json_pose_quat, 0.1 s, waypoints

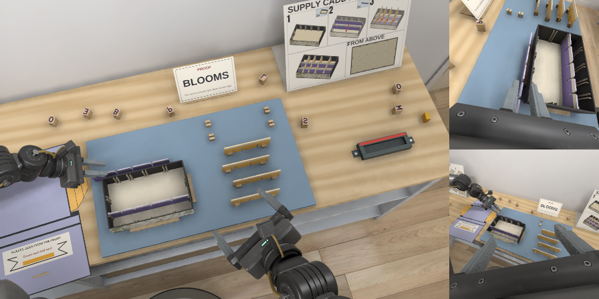R 394 -94 1260, 52 65 -55, 84 -50 20, 110. L 489 346 911, 36 -61 -71, -86 -51 0, 20. Base. Camera 209 -121 2072, 35 11 -93, 29 -96 -1
{"right": {"position": [0.394, -0.094, 1.260], "rotation": [0.152, -0.742, -0.476, -0.448], "gripper": 0.110}, "left": {"position": [0.489, 0.346, 0.911], "rotation": [0.187, 0.802, -0.458, 0.334], "gripper": 0.020}, "base": [0.000, 0.000, 0.000]}

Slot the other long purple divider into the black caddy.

{"left": {"position": [0.490, 0.345, 0.896], "rotation": [0.187, 0.803, -0.458, 0.334], "gripper": 0.008}}
